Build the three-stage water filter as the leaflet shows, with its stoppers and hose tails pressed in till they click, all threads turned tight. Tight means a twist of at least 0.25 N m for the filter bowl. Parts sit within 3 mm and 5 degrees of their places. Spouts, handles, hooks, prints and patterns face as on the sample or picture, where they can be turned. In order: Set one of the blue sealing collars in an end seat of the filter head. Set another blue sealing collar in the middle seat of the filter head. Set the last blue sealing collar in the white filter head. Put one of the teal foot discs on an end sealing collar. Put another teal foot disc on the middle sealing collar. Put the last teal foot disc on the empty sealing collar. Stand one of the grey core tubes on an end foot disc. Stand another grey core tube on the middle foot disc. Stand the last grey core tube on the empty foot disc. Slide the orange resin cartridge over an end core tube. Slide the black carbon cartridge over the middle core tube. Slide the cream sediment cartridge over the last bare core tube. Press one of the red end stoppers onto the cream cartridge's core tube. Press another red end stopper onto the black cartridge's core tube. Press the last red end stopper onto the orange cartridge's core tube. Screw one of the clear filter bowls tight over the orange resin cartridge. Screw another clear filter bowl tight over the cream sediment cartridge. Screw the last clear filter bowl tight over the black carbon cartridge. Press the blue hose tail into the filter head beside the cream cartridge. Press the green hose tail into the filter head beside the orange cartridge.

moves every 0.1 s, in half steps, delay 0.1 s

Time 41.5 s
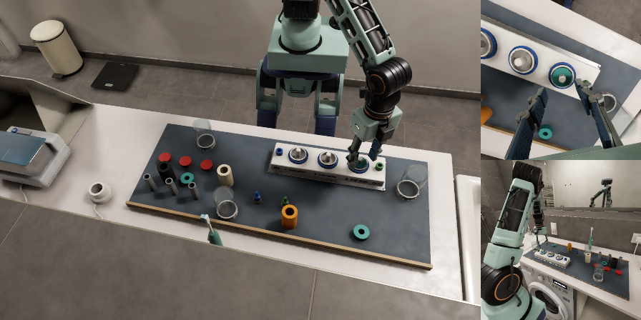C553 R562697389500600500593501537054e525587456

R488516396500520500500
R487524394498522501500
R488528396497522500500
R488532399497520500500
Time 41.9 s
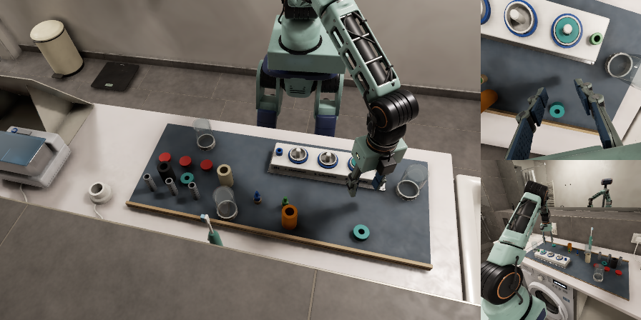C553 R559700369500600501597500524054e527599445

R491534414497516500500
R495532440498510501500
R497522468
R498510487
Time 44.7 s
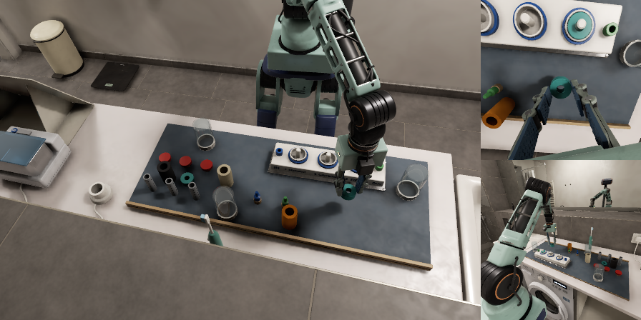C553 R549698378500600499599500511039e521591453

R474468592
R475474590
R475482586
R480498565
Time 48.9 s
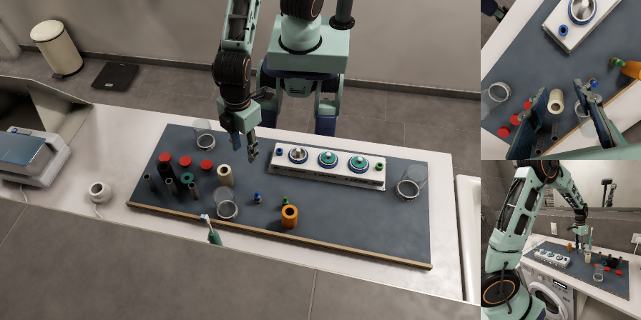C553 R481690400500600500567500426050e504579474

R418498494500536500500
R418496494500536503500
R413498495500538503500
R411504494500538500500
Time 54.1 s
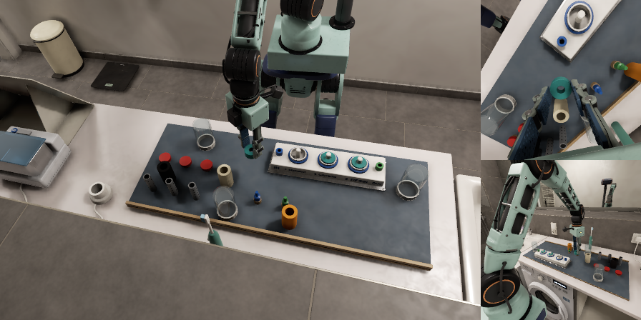C553 R491692404499600500563500423039e507577477

R601498512
R600502513
R594508512
R570514509
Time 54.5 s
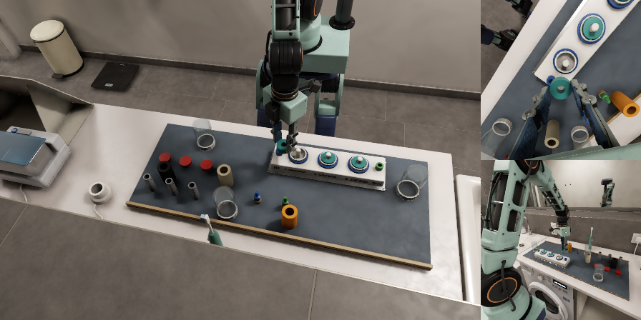C553 R515693407499600500563500423039e518573480

R545516505500498497500
R521510502
hold
R500500500
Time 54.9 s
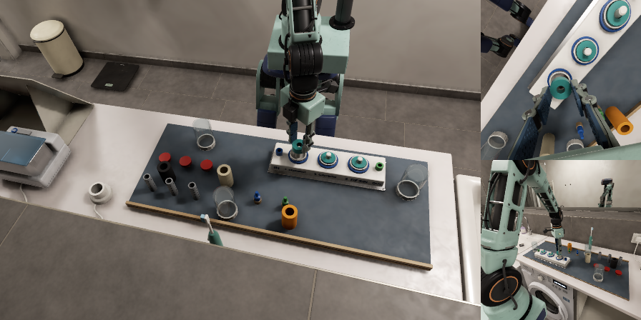C553 R521695408500600500564500423039e519573479

hold
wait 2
R498504501
R497508502
R497510502
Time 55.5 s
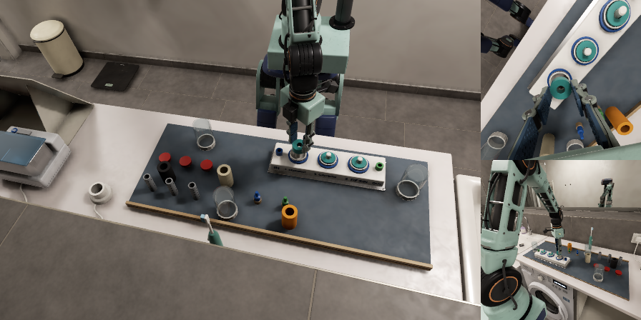C553 R521695408500600500564500423039e519573479

R498514501
R500528500
R500540500
R500538500
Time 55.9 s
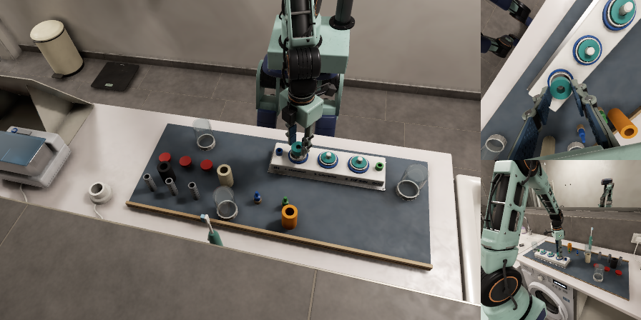C553 R521699409500600500564500423039e518574477

R500528500498500501500e491510484
R500514500
R500506500
hold
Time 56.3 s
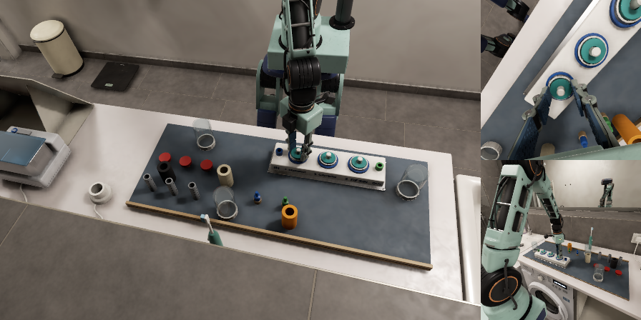C553 R521705409500600500564500423039e517576474

hold
R500504500500500500511
hold
hold
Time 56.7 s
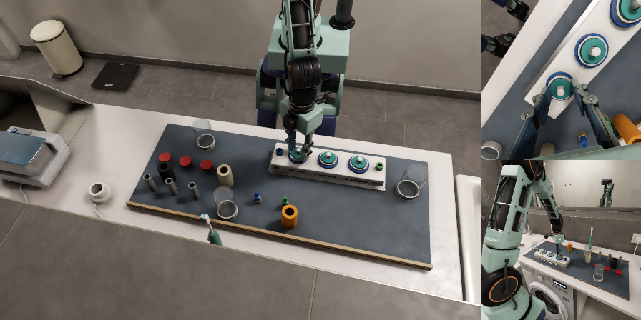C553 R521705408500600500564500423050e517576474

hold
R498492501
R496472501
R476454497500500500486
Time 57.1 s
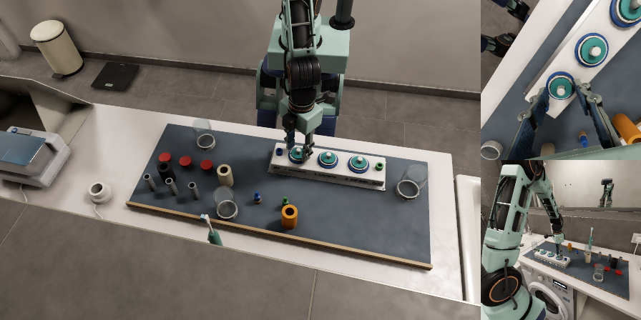C553 R521703409500600500564500423050e517575476

R444446490
R415458486
R398474483
R394488484
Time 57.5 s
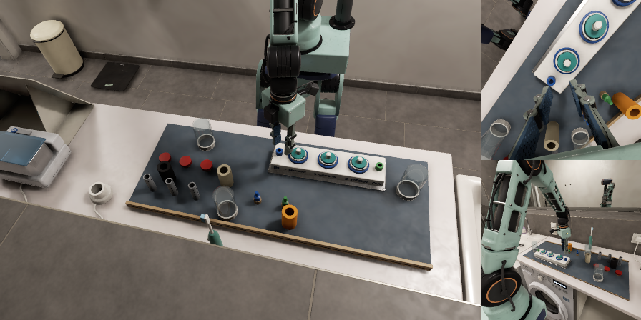C553 R507694406500600500564500423036e515574479

R393496483
R393500483500498500500
R390500482
R389498485e448528485
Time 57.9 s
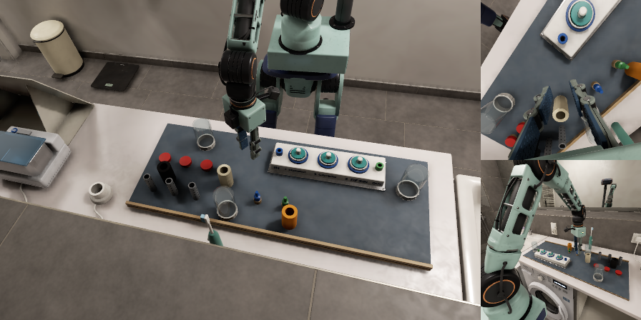C553 R480693402501600500565500424036e503579475

R392498485e448530485
R393498483e450534481
R390498482e449540480
R393500483500498503500e449544480
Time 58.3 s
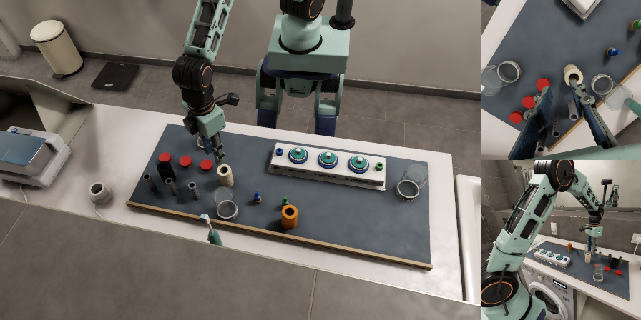C553 R456692398501600500565500424036e491587471

R391500484
R394498484
R393498483
R393502483
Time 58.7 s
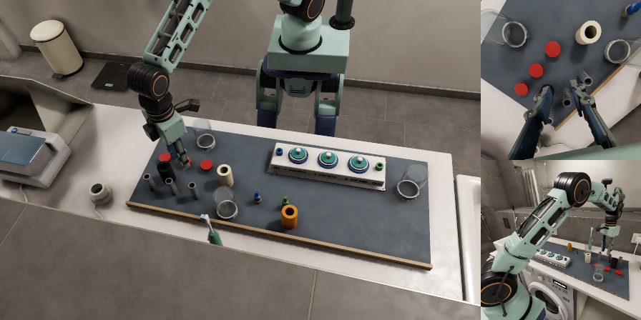C553 R435692395500600500565500424036e482596467

R393506483
R408510484498498501500
R433516488
R465514492
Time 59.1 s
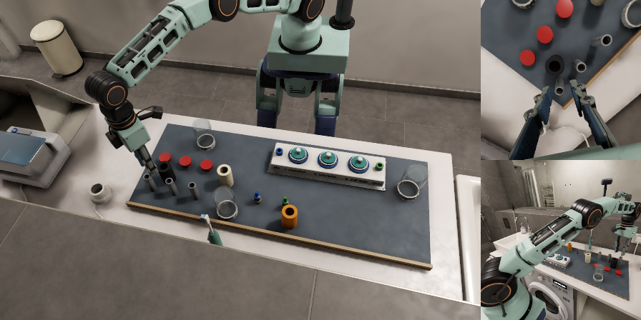C553 R413694392501600500566499425036e470621458

R488506496
hold
hold
hold
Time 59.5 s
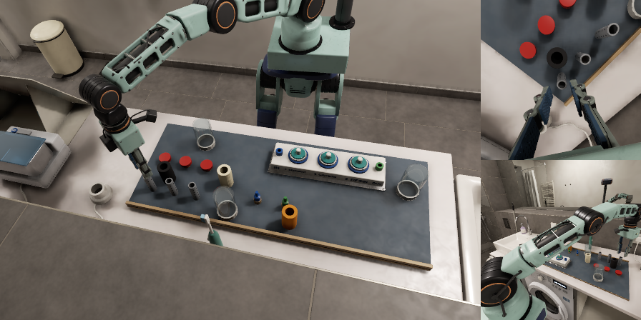C553 R411695392500600500566500425036e470623457

hold
R500514497
R499530496
R499542496
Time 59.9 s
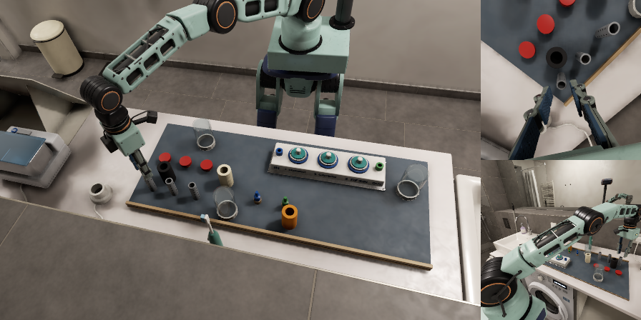C553 R411698391500600500566500425036e469624457

R500544497
R500542500
R500536500500500500481
R500522500
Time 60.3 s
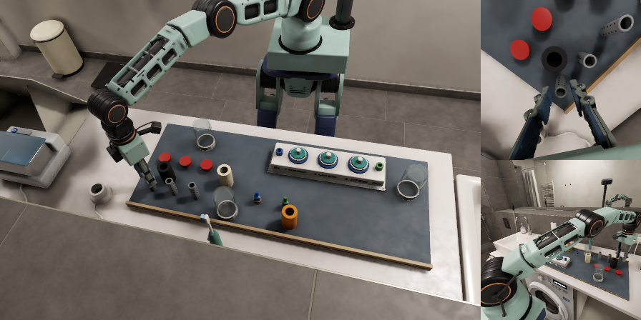C553 R411707391500600500566500425035e469627457

R499508498
hold
R500500500500500500493
hold
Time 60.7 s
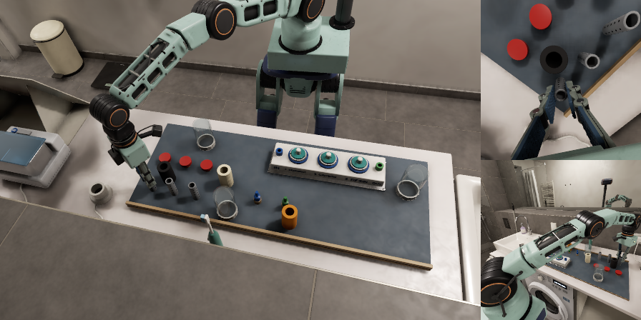C553 R411708391500600500566500425020e468627457

hold
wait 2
R500488500
R500472500
R500456500
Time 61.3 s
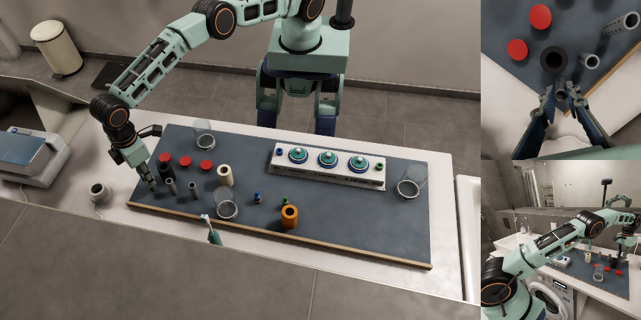C553 R411708391500600500566500425020e469627457

R506446501
R516428501
R531412505
R555416508
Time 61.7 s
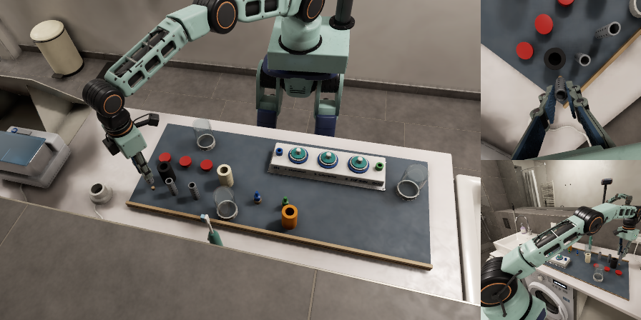C553 R413693391500600500566500425020e472618458

R577434512502502499500
R594462515
R602484517e550412543
R607498518e549424542
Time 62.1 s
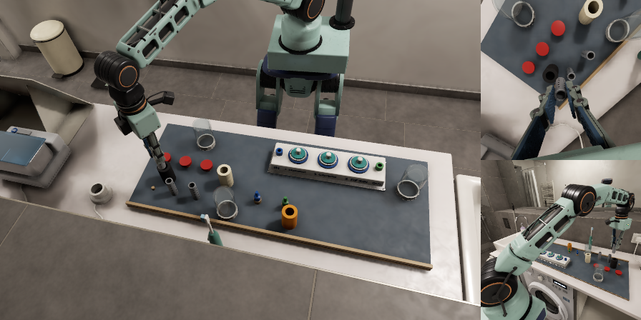C553 R431681394500600500565500424020e482597466

R605504517e550440533
R606506516
R606506516
R606504516500502500500
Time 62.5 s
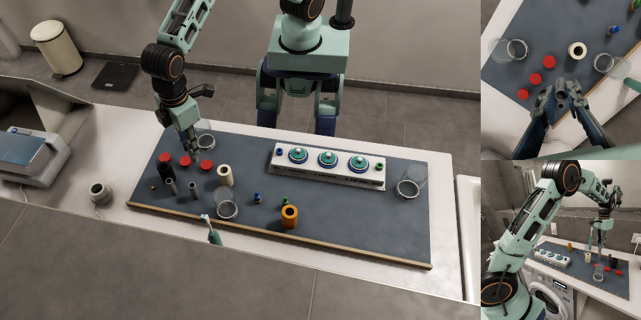C553 R454682397499600500565500424020e494584473

R606504516
R606504516
R606506516500500497500
R604504515
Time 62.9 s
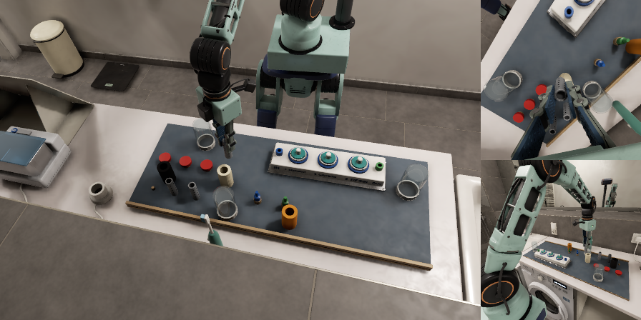C553 R475682400499600500564500424020e503578477

R606504516
R606504516502502499500
R605506514
R604510515
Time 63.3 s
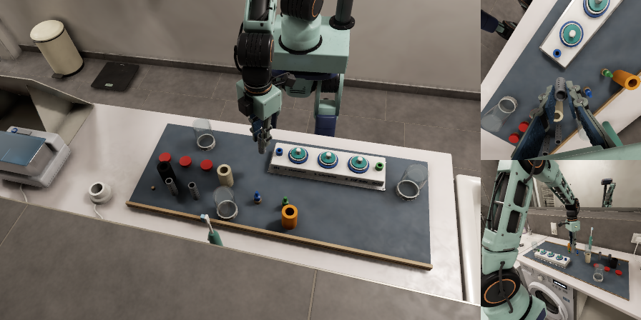C553 R498683404499600500564500423020e513573481

R599514516
R574518512
R545518505e502502496
R521512502
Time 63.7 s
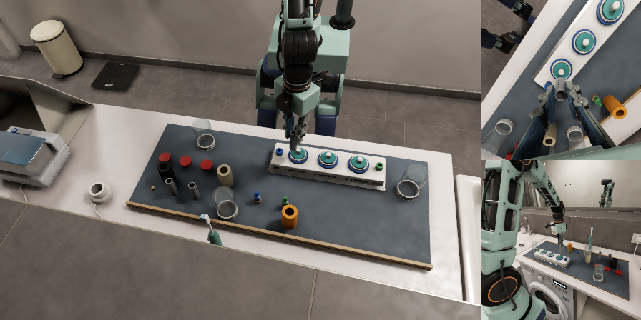C553 R518686407499600500564501423020e519572483

hold
R500500500
hold
hold
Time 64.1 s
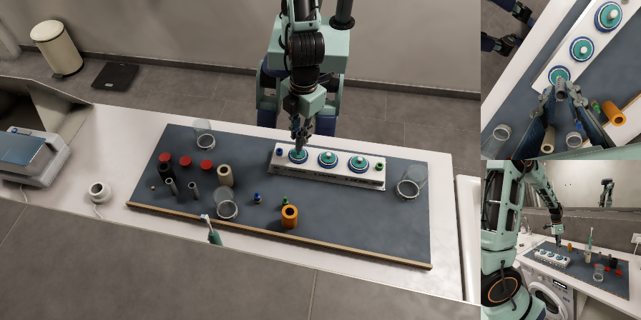C553 R521688407500600500564500423020e519572482

hold
R500504503
R499508506
R501508504
R501508502
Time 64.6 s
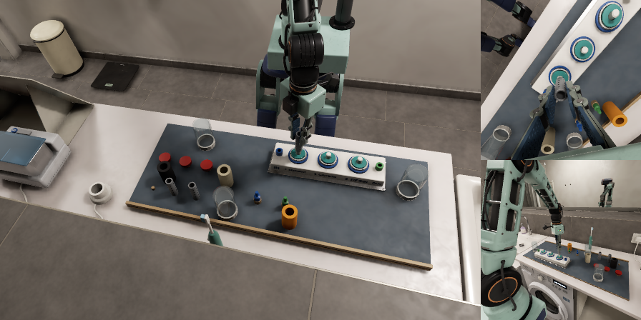C553 R521689408500600500564500423020e519572482

R500516500
R500520500
R500520500
R500516500
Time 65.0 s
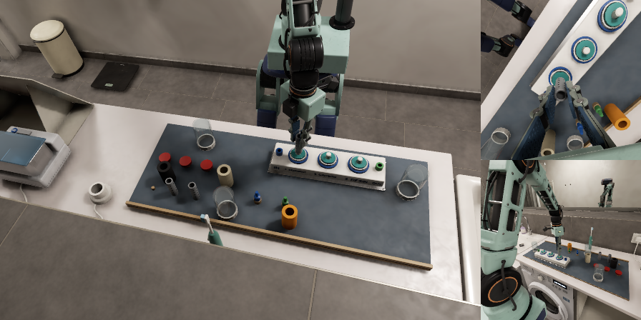C553 R521692408500600500564500423020e518573481

hold
hold
R499504498500500500510
hold
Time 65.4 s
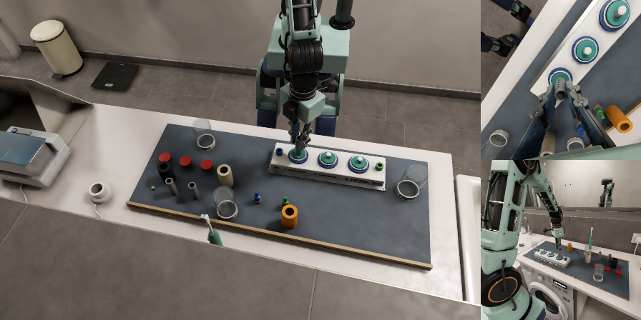C553 R521694408500600500564500423020e518573480

hold
hold
R500496500
R500480500
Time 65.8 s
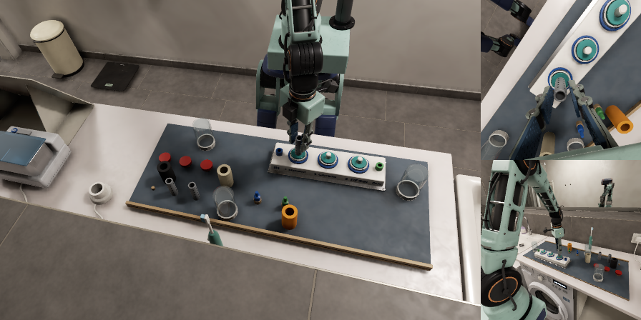C553 R521694408500600500564500423030e518573480

R498462501500500500505
R490448500500498500500
R475446496500494500500
R445464487500490500500
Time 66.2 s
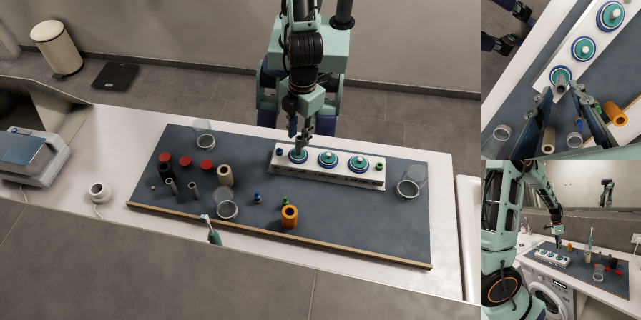C553 R520687408499600500564500423035e519571483

R416486481500486500500
R402502476502480499500
R398508476500478500500
R402512478500478500500
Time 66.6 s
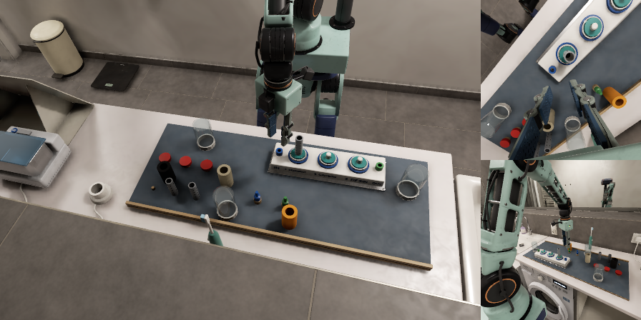C553 R504682404500600500572500431035e514573482

R402512478500476500500
R401514477500476503500
R399514478500474503500e445532477
R402512478498474501500e442536480
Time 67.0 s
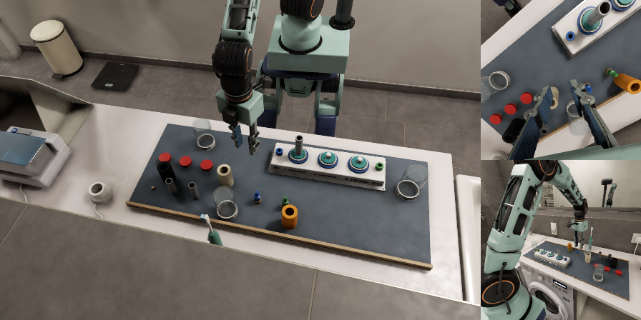C553 R479685399500600500585500447035e500580475

R399512478498474501500e443540479
R402512476498474501500
R403512477500476503500
R399514478500478503500
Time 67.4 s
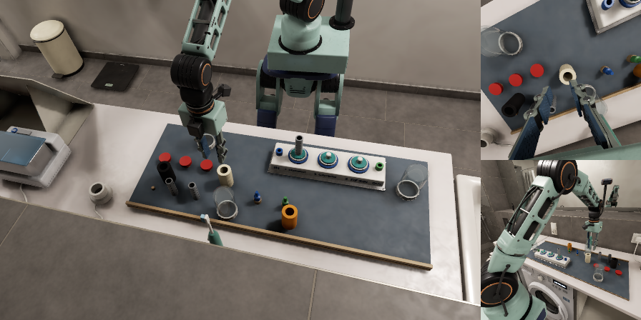C553 R460687394501600500593499463035e491588471

R403516477500478500500
R403518477500480500500
R412520479500484503500
R432522484498488504500
